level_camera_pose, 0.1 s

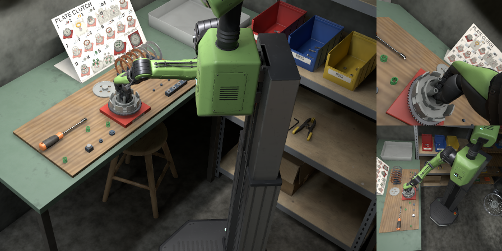R -208 1376 1609, 4 100 6, -76 -1 65, 2, tips 14 34 124, 16 58 125, 6 44 74, -10 40 66. Base. Camera 2317, 3 69 73, 100 -4 0
R448844652504600506424499565002t500500500i500500500m500500500r500500500 B500500500

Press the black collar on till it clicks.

R448847653505600506423500564003t501501500i499504501r500500499
